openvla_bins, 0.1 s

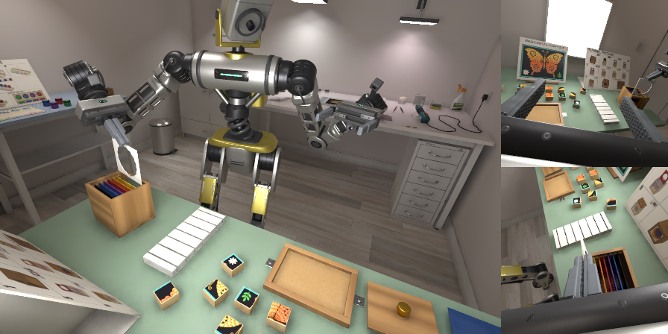R -331 -68 662, 56 83 -4, -58 36 -73, 1. L 233 -115 665, -72 36 -60, -70 -39 60, 110. Base. Camera 501, 5 -88 -47

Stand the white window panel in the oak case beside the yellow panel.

128 130 129 128 128 128 1 128 128 128 128 128 128 255 128 128 128
